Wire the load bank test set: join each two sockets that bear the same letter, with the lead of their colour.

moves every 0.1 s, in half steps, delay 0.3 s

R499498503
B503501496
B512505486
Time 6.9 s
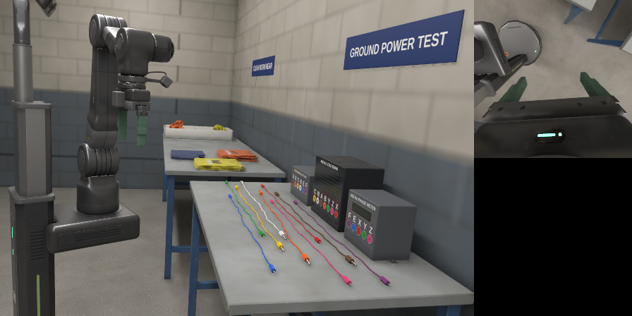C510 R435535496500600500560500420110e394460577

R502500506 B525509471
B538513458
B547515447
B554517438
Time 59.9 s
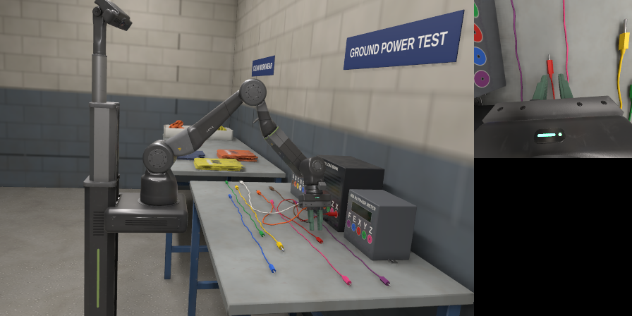C510 R580621599508594467403500477022e513500632

R501524491
R500518494
R499510496
hold
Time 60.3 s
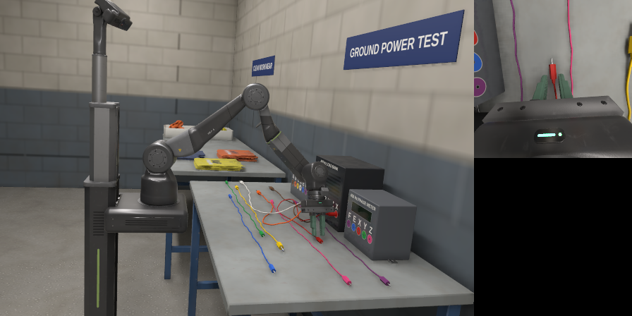C510 R582627597508594467403500477022e517504630

R498498501
R498498501499500498478
hold
hold
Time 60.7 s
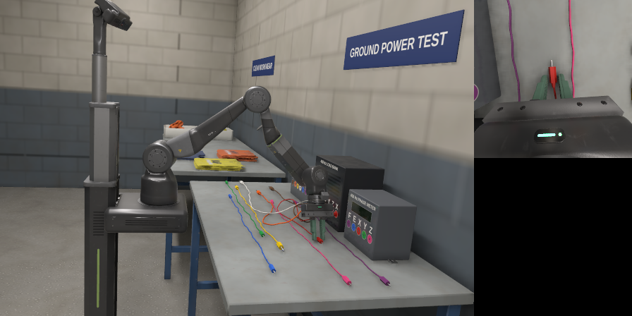C510 R582629596508594467403500477022e517505630

hold
hold
hold
hold
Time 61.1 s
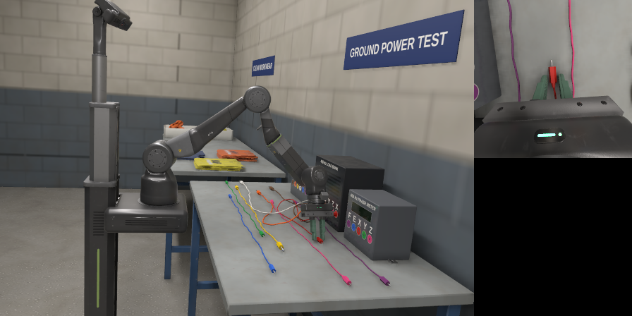C510 R582629596509594467403501477014e517505630

hold
R496476508
R494452514500496500500
R495442516498484501500
R498444513499472503500
R501452508501464502500
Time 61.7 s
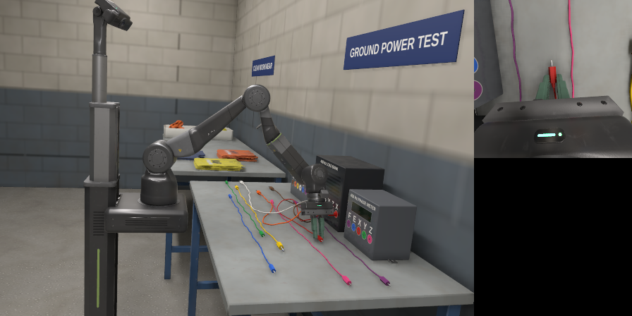C510 R582622598509594467403501475014e515502631

R500460506500464500500
R501466502500464500500
R504466499500464500500
R506468492500464500500
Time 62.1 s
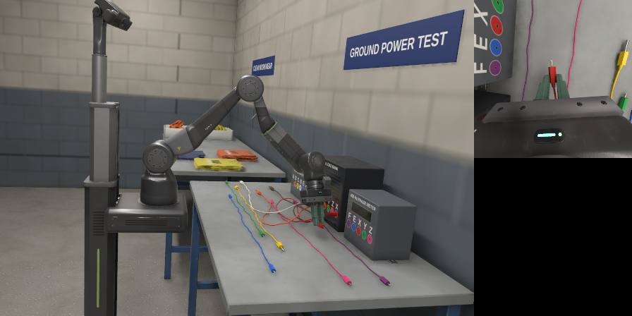C510 R582614599516594469411500454014e509494631

R510472486500464500500
R512478479500464500500
R514484477500464500500
R513490475500464500500
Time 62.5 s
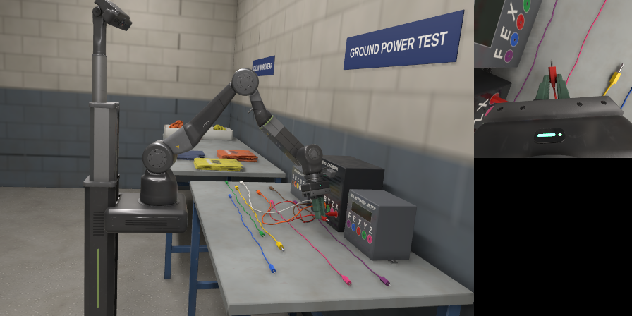C510 R584607597524594476430500429014e504490629

R514492472500464500500
R514494472500464500500
R514498472500464500500
R515500474500464500500
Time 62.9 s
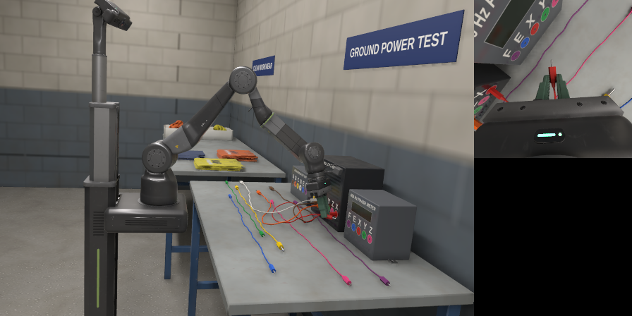C510 R587605592529594482448500414014e504489624

R517502476500462500500
R518504477500462500500
R519508481500464500500
R520510485500464500500
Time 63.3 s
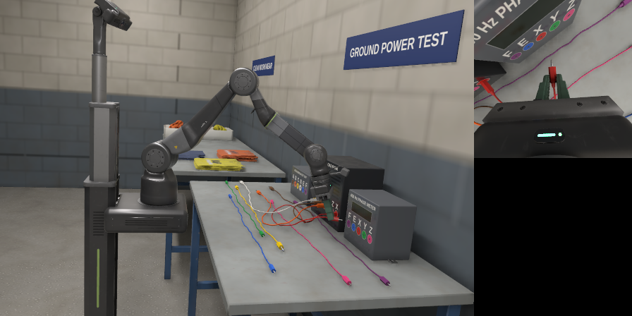C510 R591605586533594491473500404014e505491619

R524512488500464500500
R527518491499464498500
R528522497499466498500
R528526503500476500500
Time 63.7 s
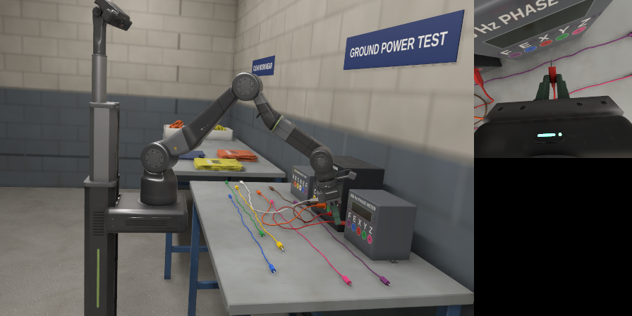C510 R596608582533594500500500400014e509496613

R527524506500488500500
R516514505
hold
hold
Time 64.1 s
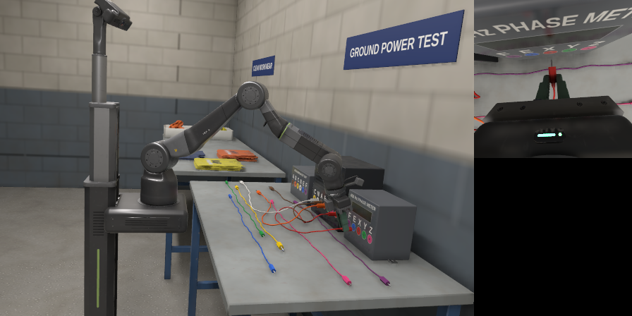C510 R602614582533594506518500402014e514504611

hold
R498498501498498501500
hold
R497498503500500500500
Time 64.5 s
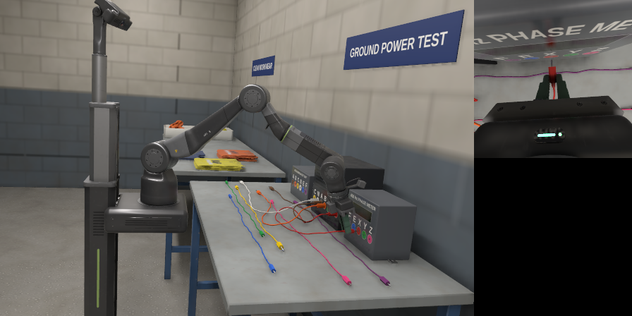C510 R603614582533594506519500402014e515504611

hold
hold
R498498501
R500498500
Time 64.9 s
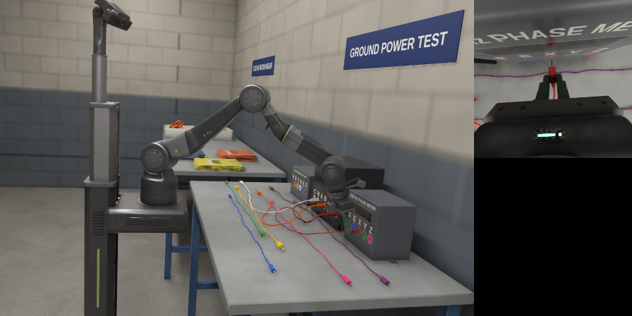C510 R603614582533594506519500402014e515505611

R505498503
R512496505
R519496507499500498500
R523498507
R528498508501500497500
R530498509
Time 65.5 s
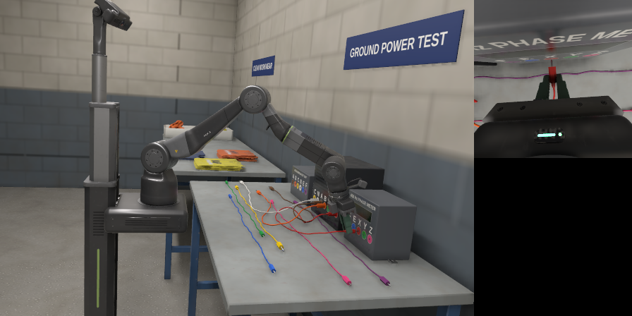C510 R605614583533594506519500402014e516506611

R528498508
hold
hold
R509498503
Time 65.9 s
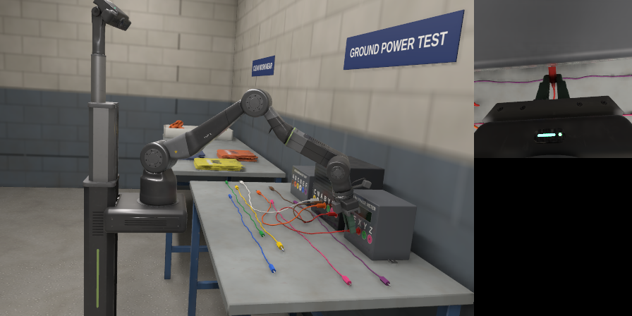C510 R608614583532595507519501402014e518509611

R501498502
R498498501
R496496501499500496510
R499496503499500498509
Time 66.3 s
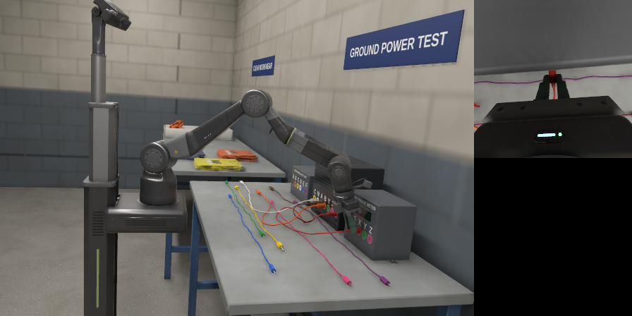C510 R608614583532594507519500402014e517508612

hold
hold
R496498501
hold
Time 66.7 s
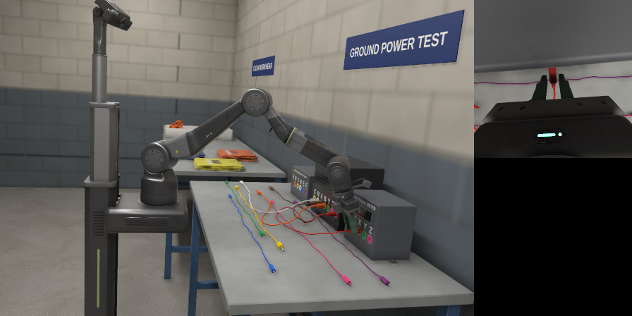C510 R608614583533594506519500402024e517508612

hold
hold
hold
hold
R487474500
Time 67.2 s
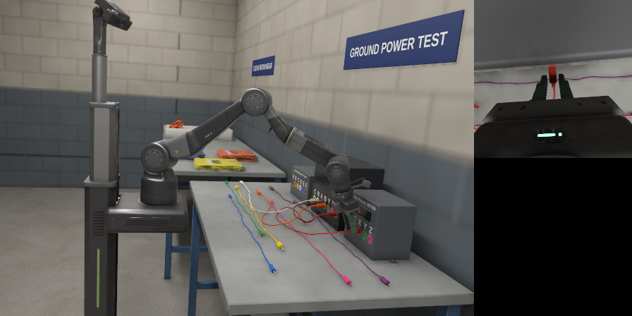C510 R608614583534594506519500402023e517507612

R475452495500502500500
R458446482500514500500
R450458470500528500500
R459474458500536500500
R473488454500538500500
R482496451500538500500
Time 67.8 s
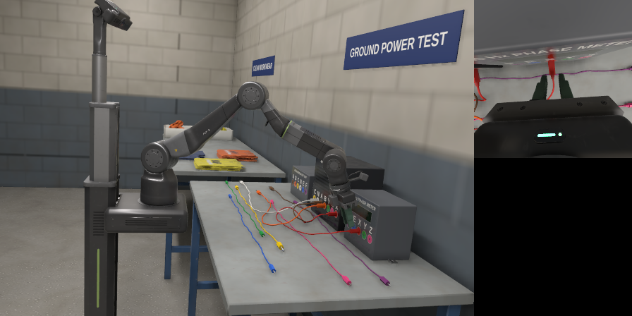C510 R601606580534594504512500401023e510498611

R484496450500536500500
R484498449500536500500
R484498449500538500500
R486500450500538500500
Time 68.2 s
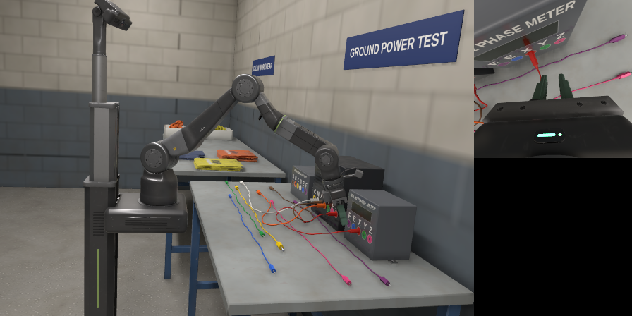C510 R596603570534594495484500401023e507496609

R486500450498538501500
R486502450498538501500
R486500450500538500500
R485502448500538500500
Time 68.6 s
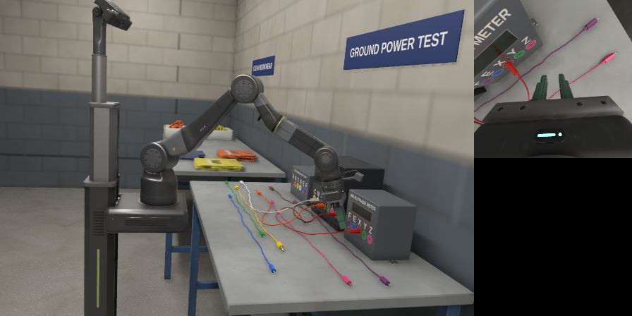C510 R593603559531594486457501410023e507497605

R485502448500538500500
R487506452500536500500
R489508451497536499500
R489510451498538501500
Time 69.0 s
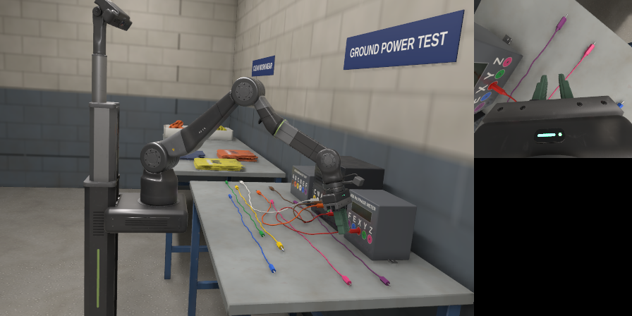C510 R590604546524594477430500428023e509500601

R487512454500538500500
R487516454500538500500
R487522454500538500500
R492534456500536500500
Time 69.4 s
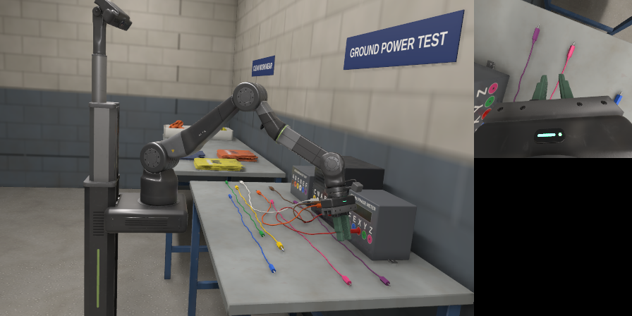C510 R588607535517594471413500450023e511506597

R493542458499534498500
R496546468499524498500
R498542480498510501500
R500526494498502501500
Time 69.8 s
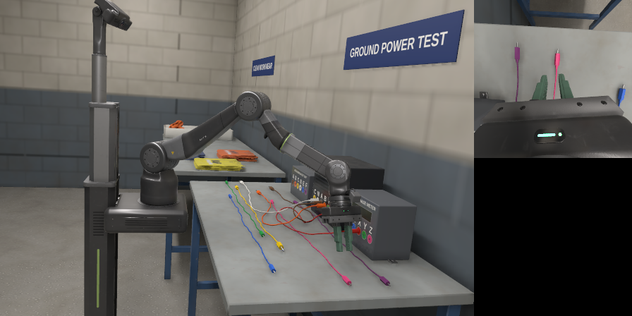C510 R586613527509594468404500473023e515515592

R500506500
hold
hold
R498516494500502500500
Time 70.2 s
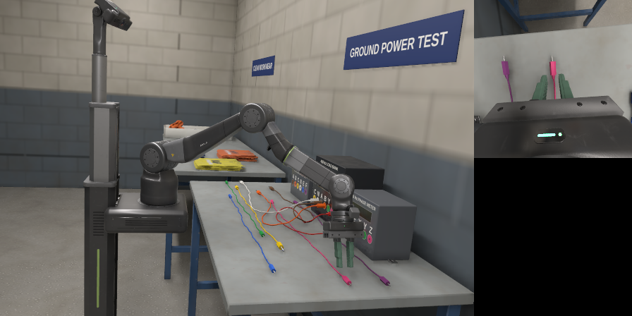C510 R586621522507594466402500481023e517520590

R498534488
R500538487
R501528491
R499514496
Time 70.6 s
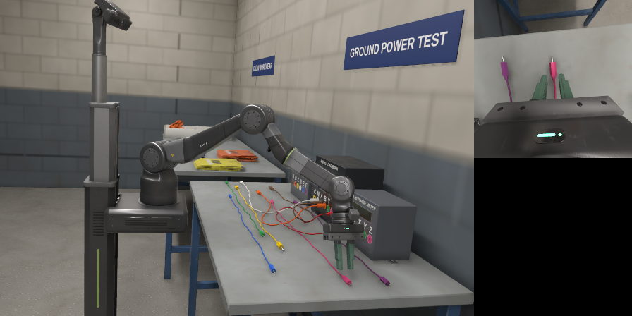C510 R586624521506594466402500482023e518523588

R496504499
hold
R498498501500500500477
hold
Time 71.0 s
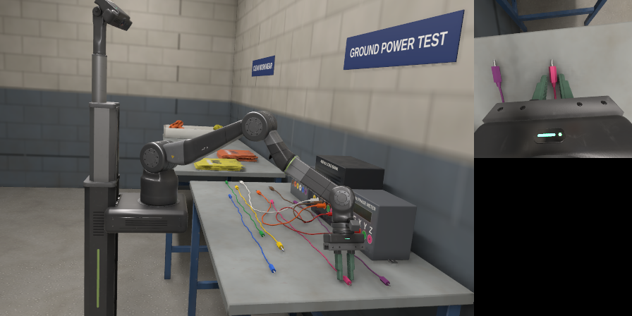C510 R586629520506594466402500481023e519527587

hold
hold
hold
hold
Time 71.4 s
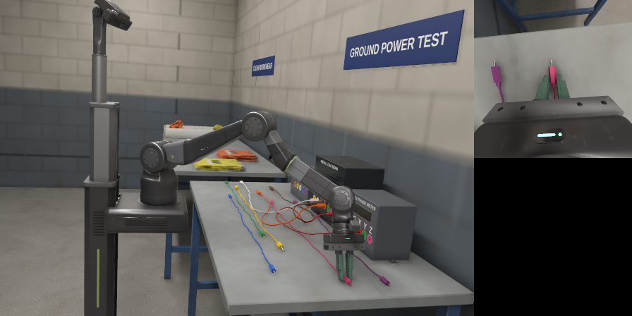C510 R586629520506594467402500481014e519527587

R497472509
R495448516499496498500
R495432518499484498500
R496434514500472500500
R500442513501464502500
R502452514500462500500
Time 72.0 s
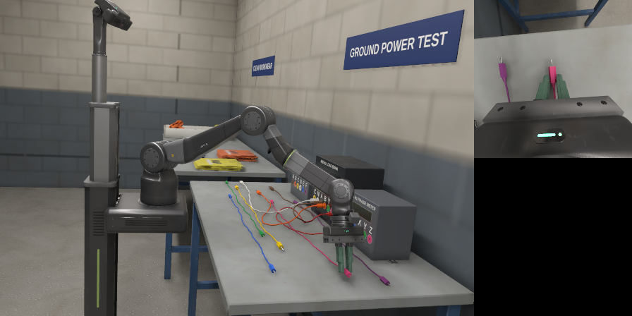C510 R586620522509594467403501476014e516519589

R505460522500462500500
R505468530500464500500
R506476538500464500500
R507480542500462500500
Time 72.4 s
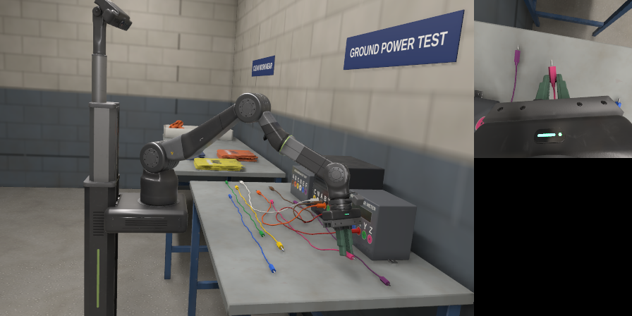C510 R587609525517594470413500451014e512510591

R510486543500462500500
R510490543500462500500
R510494543500462500500
R508494546500462500500
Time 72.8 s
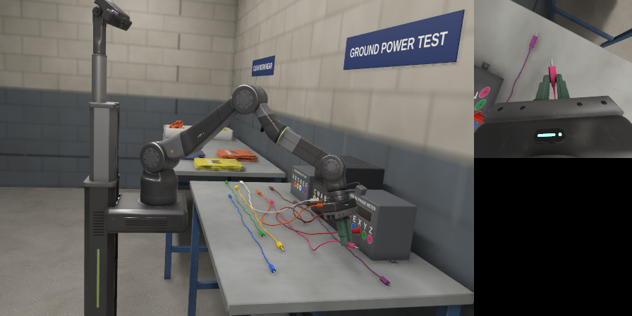C510 R589605535525594477433500426014e509504595

R508496546500464500500
R510498545502464499500
R510500545502462499500
R512500544500462500500
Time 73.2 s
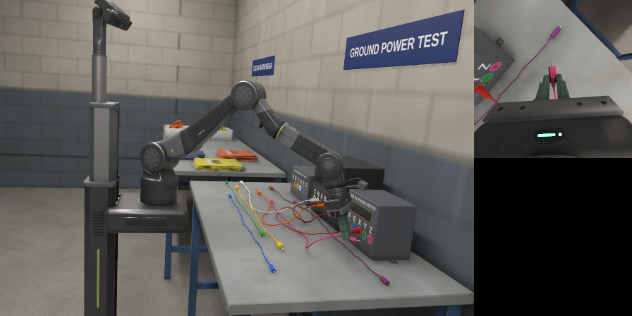C510 R591605543530594483453500412014e508502598

R512502544500462500500
R514504544500462500500
R517508541500462500500
R520510538500462500500
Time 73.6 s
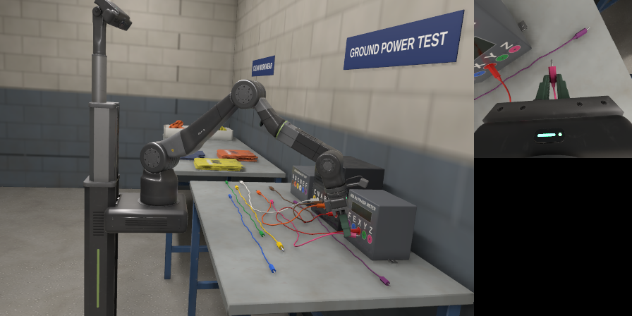C510 R595606552533594493480500402014e509501600

R524518536500464500500
R529524533499468498500
R533528523500478500500
R530526516500488500500
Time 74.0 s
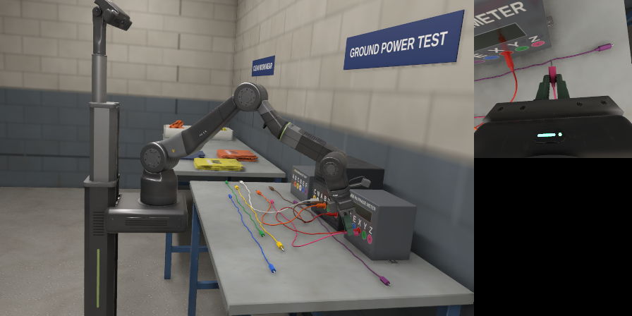C510 R600608560534594503508500400014e512505601

R517516507
hold
R498496501
hold
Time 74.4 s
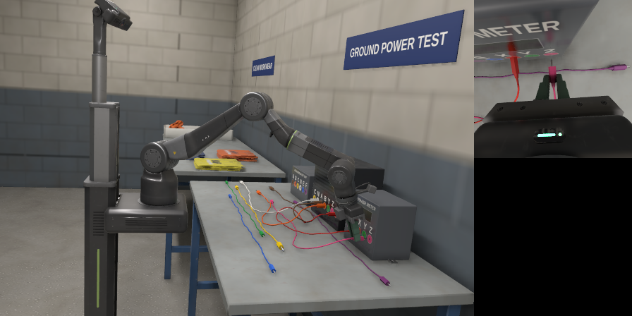C510 R606614564533594506519500402014e517512601

hold
R507496502
R514496504
R521496506500498500500
R523498507
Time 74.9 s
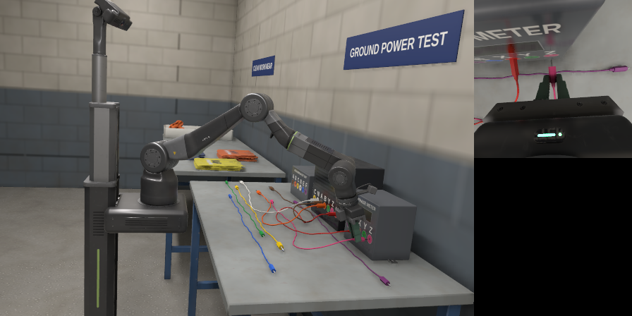C510 R606614564533594506519500402014e517512601

R528496508
R530498507
R528498508
hold
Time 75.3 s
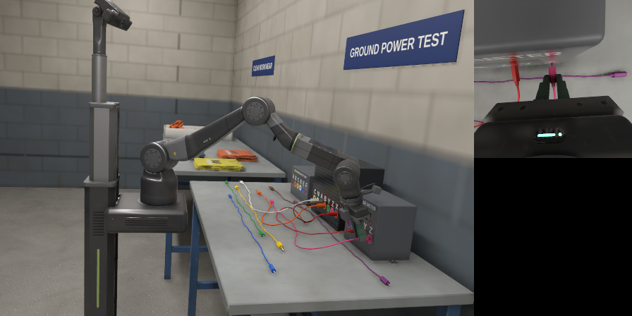C510 R610614564532594507520500402014e519516601

hold
R509496503499500492500
R499496503
R496496501
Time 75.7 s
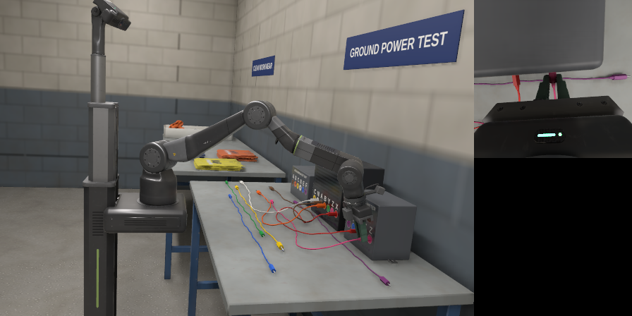C510 R611614564531595507520501402014e520518601

R497496503501500496510
R499496503501500497509
hold
hold
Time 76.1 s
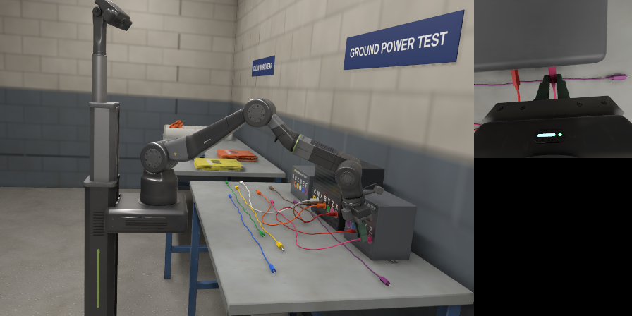C510 R611614564533594506519500402014e519516601

hold
hold
hold
hold
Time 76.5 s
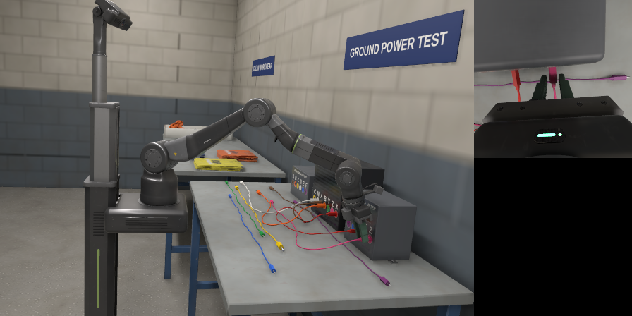C510 R611614565534594507520500402023e519516601

R487474500
R476452497500504500500
R463448491502516499500
R460462486504528501500
R472474478506536500500
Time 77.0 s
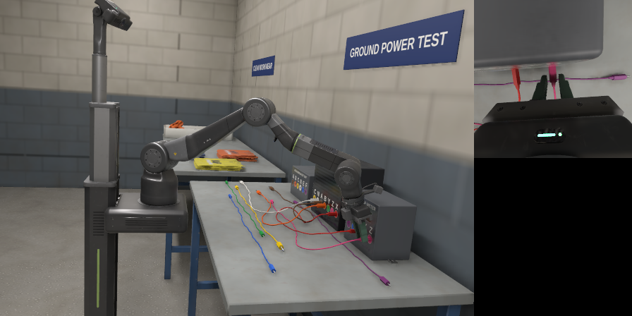C510 R609609564534594506518500402023e517511601

R484484469507538502500
R493492464506536500500
R497496463506536500500
R499498463508536498500
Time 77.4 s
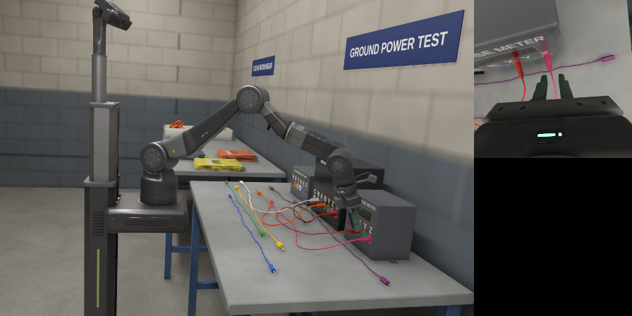C510 R603603560535594503497504400023e512505601

R501500464508536498500
R501498464506536498500
R504498465505538496500
R504502465505538496500
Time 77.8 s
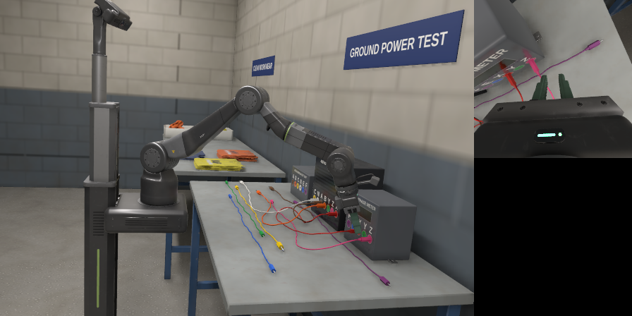C510 R603603552535594498471509405023e512507598

R503504463505536496500
R504504465505536496500
R504504465505536496500
R507508468504536494500
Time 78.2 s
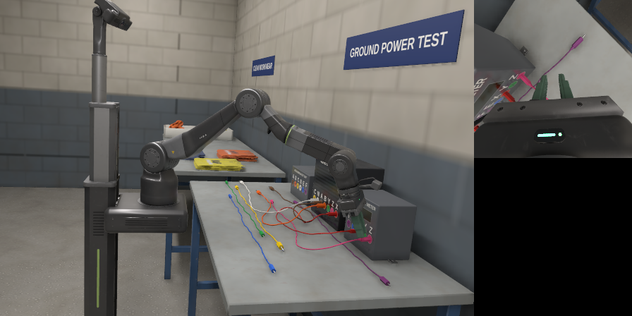C510 R604604544536593492446514417023e513510595

R507510468503536495500
R507512470503536495500
R507514470503538495500
R509518474502538493500
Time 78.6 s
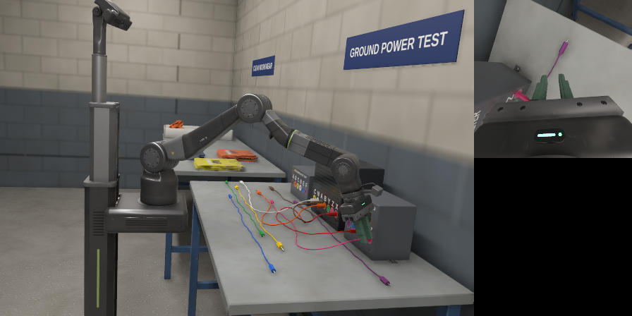C510 R606606535536592485424519438023e515514593

R508522479504536492500
R511526482502536493500
R513530481502534493500
R515536487501524496500
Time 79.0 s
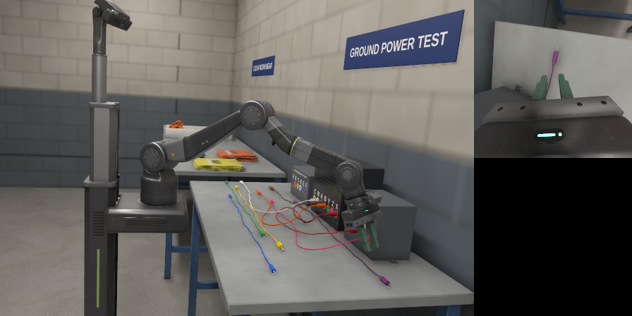C510 R608610530535591478412524459023e518520591

R513536489499512498500
R509522495499504498500
hold
R498496501500500500500
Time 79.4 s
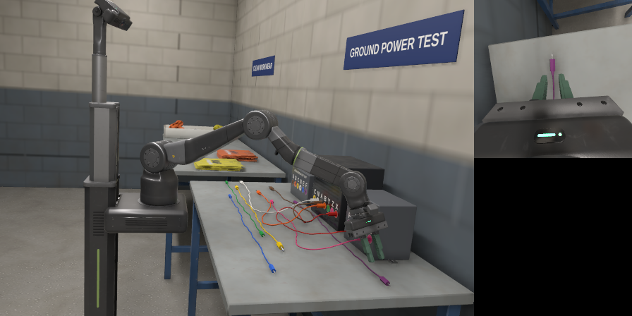C510 R611618526532590472406527479023e521530590

hold
hold
R504514492499502498500
R512530484499506498500
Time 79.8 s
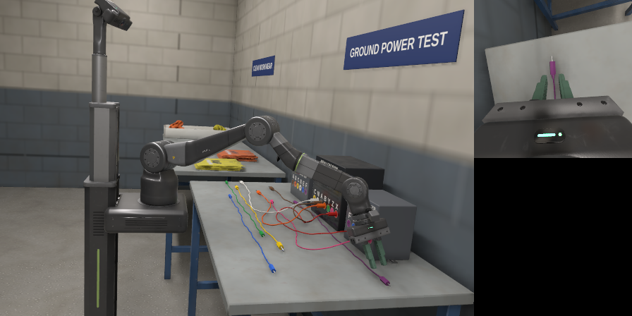C510 R612619525532590472406527480023e522531590

R513536483
R512528490500502500487
R505516496
R500508500
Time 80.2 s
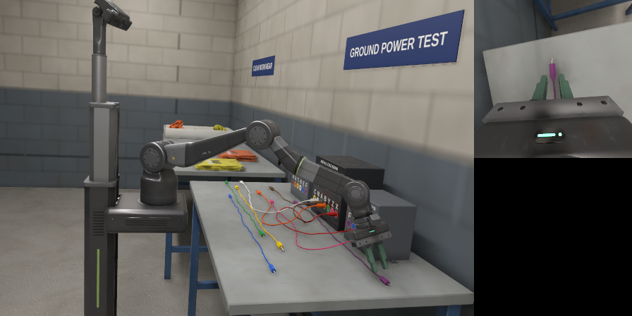C510 R614625522532590471406528482023e524539589

hold
hold
hold
R498500501500500500494
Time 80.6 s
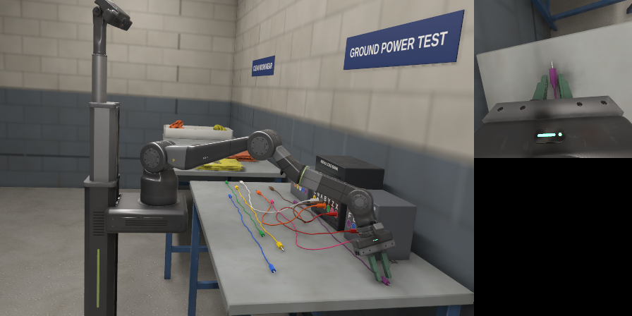C510 R615627522532590471406528483013e525542588

R496500501500500500494
R496500501498500501494
hold
hold
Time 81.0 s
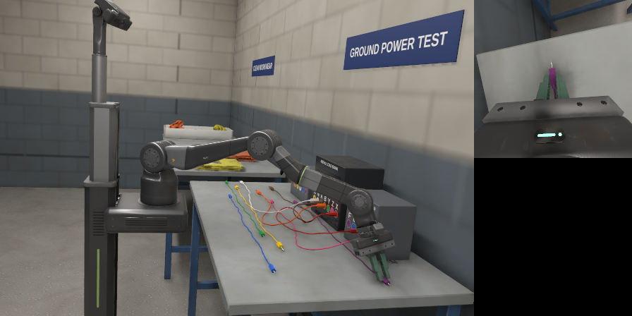C510 R615627522532590471406528483012e525542588

R490478507
R479454513500498500500
R466426513501488502500
R457418512499478504500
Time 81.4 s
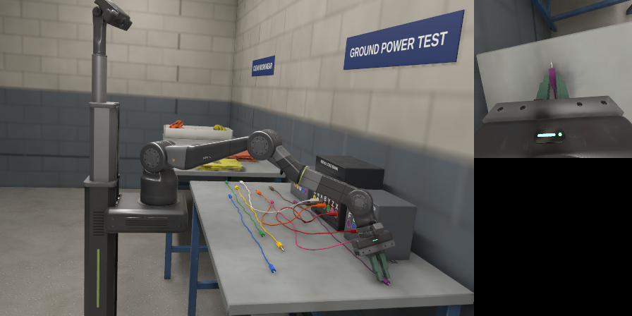C510 R615627522532590471406528482012e524540589

R459428522499470504500
R466450538498466507500
R474468550498464507500
R477478560498464507500
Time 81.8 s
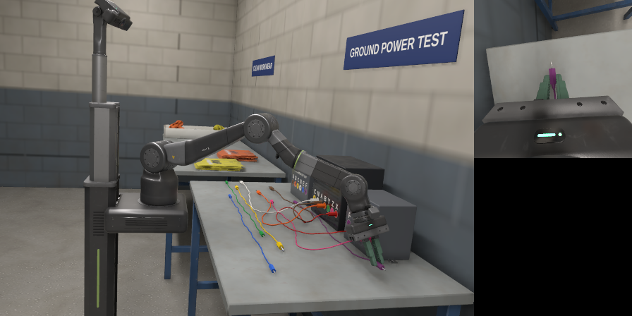C510 R608613524534591474408526472012e518521590

R478484562497464505500
R480488563496462506500
R483492564496462506500
R483494566496464506500
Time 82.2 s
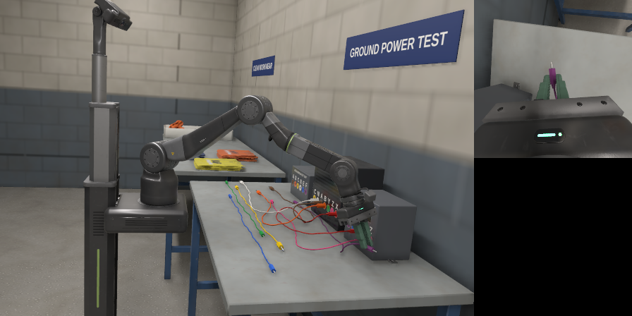C510 R603607536535592482418521447012e513510595

R483494566497466505500
R486496568497464503500
R486496568495464504500
R484498568495464504500
